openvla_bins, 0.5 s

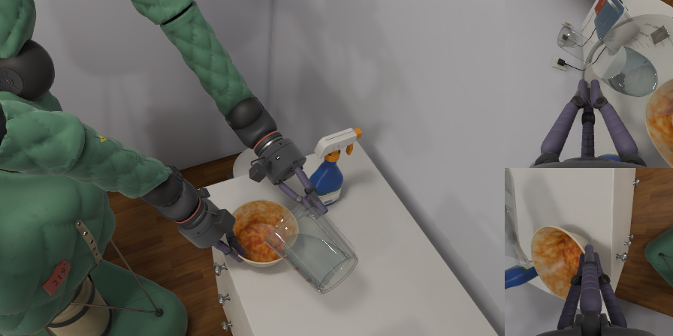R -32 179 912, 54 61 58, -62 75 -23, 7. L 126 79 821, 58 77 -26, -78 62 10, 7. Camera 880, 1 -62 -78

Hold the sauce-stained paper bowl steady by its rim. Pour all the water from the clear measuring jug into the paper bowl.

128 128 128 128 128 128 0 122 123 128 114 140 118 0
